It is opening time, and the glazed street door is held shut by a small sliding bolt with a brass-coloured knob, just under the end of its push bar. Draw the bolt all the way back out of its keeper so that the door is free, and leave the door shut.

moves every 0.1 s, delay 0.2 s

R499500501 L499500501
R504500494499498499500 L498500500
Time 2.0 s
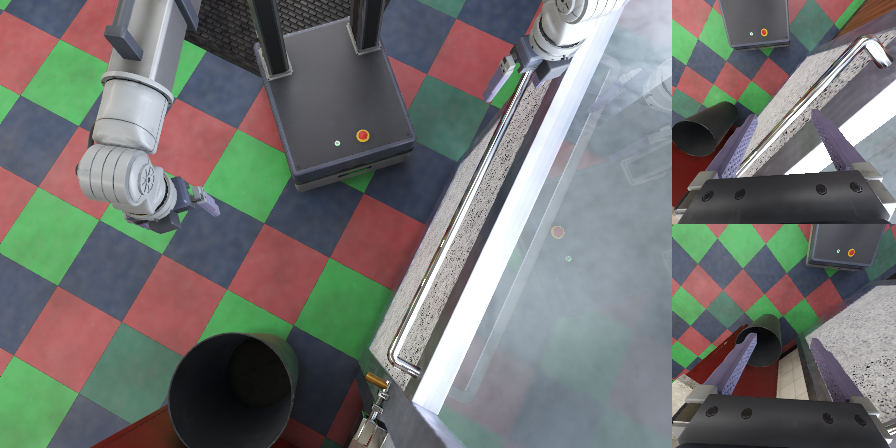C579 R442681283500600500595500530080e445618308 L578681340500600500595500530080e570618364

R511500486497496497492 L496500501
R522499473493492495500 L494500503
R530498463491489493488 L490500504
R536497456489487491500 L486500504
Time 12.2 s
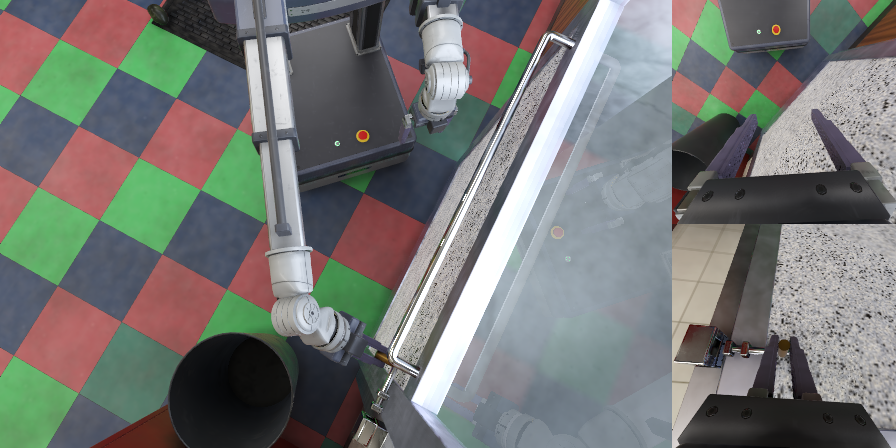C579 R526725224563571467546500589015e483681269 L550743344500600500595500530080e548681370

hold
hold
R501499501
hold
R501499501500499500517
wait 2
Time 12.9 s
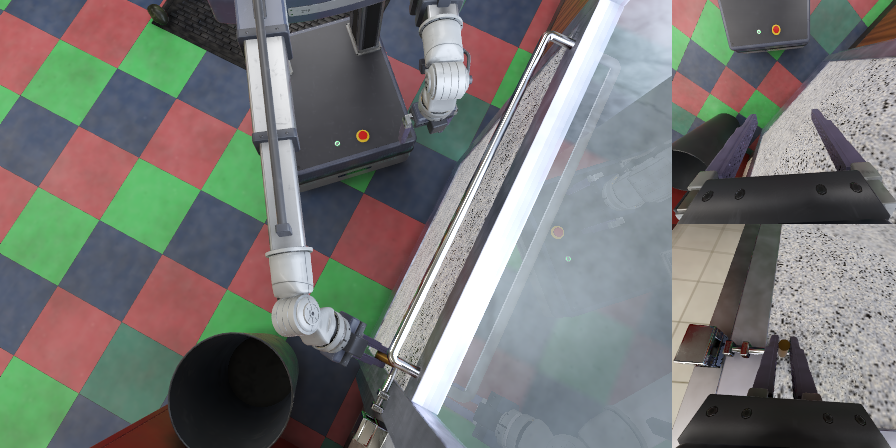C579 R526725224563571468546500589015e483681269 L550743345500600500595500530080e548681370

hold
hold
hold
hold
hold
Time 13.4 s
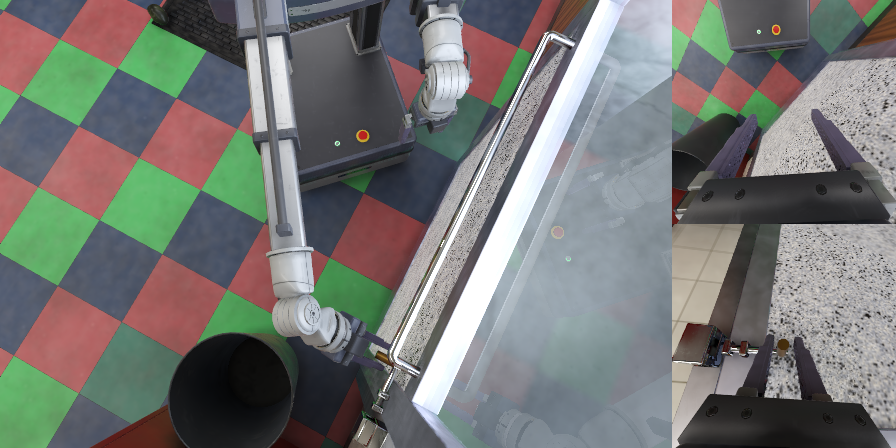C579 R526725224563571468545500589032e483681269 L550743345500600500595500530080e548681370

R496499502500500500516
R488499507
R478499512500500500527
R468499517
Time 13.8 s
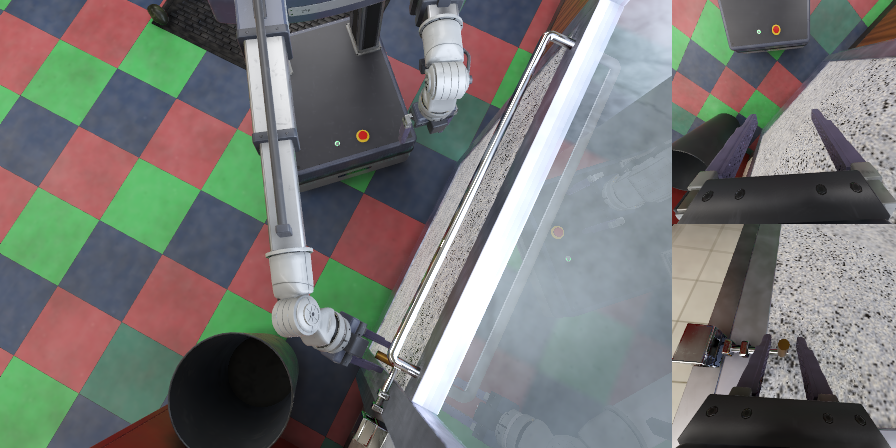C579 R526725224563571468545500589041e483681269 L550743345500600500595500530080e548681370

R464500519500500500523
R466500518
R474500514
R486500507
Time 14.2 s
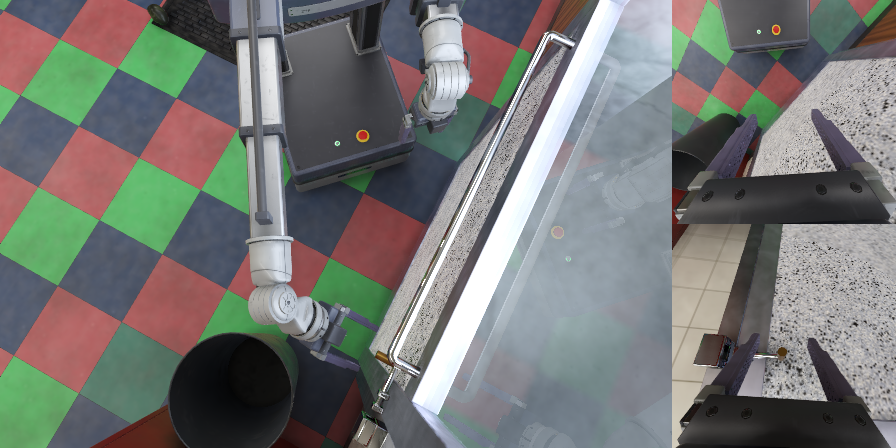C579 R515725229563570468545500589075e473681274 L550743345500600500595500530080e548681370

R495500503
hold
hold
hold
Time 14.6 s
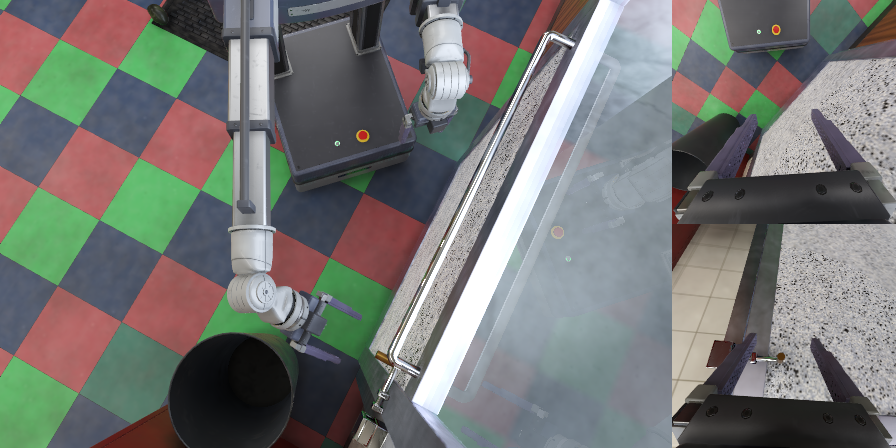C579 R508725233563570468545500589080e467681278 L550743345500600500595500530080e548681370

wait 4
R499499502
hold
R499500501
hold
hold
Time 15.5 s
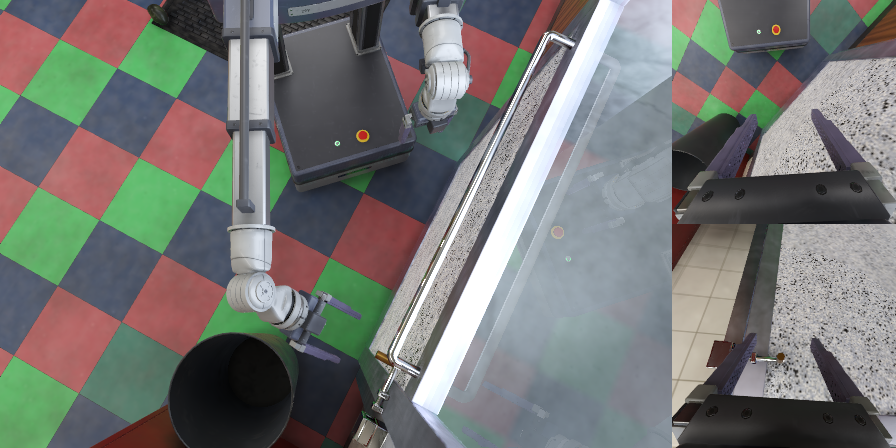C579 R508725233563570468545500589080e467681278 L550743345500600500595500530080e548681370

hold
hold
hold
hold
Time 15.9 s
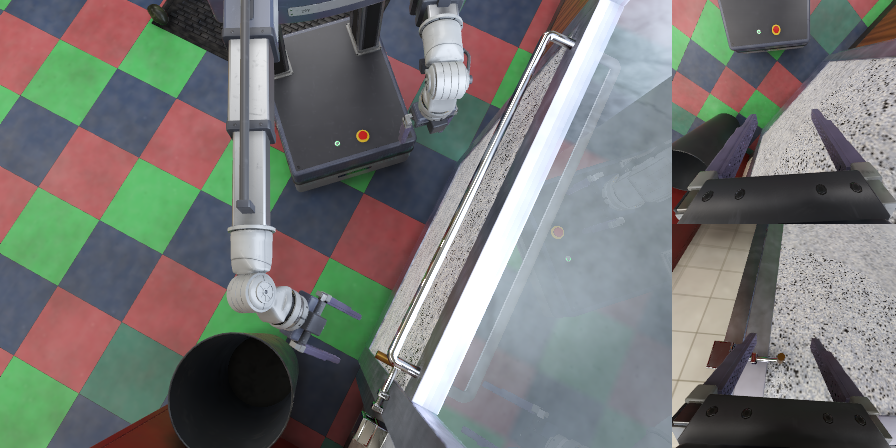C579 R508725233563571468545500589080e467681278 L550743345500600500595500530080e548681370

hold
hold
hold
hold
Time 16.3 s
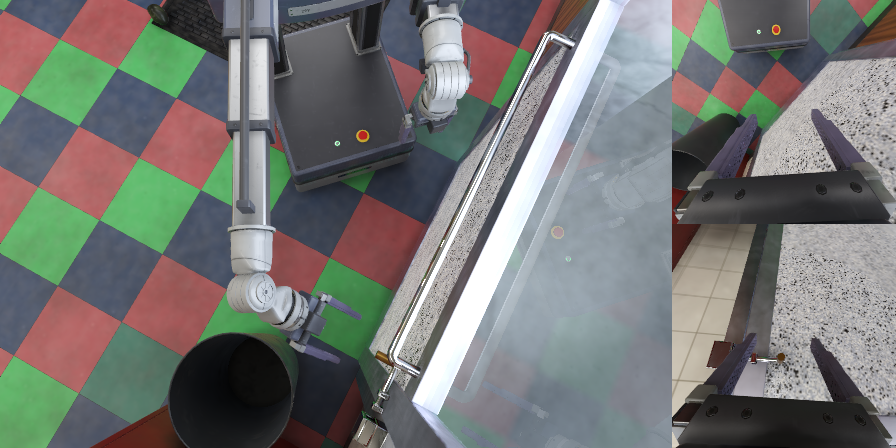C579 R508725233563571468545500589080e467681278 L550743345500600500595500530080e548681370

done
